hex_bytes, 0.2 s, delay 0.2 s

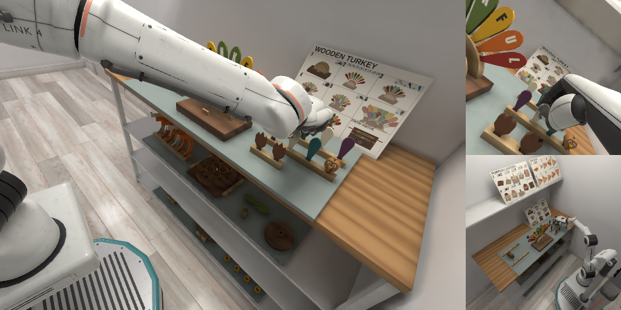R 221 340 513, 25 91 32, 55 -41 72, 0, tips 25 74 169, 29 95 179, 5 93 178, -14 57 94, -31 56 85. Base. Camera 1297, 8 65 76, 99 -12 0

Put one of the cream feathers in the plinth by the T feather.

802863733800800800FFE7E778C83E80080080080A82180B800800800800800800800800800
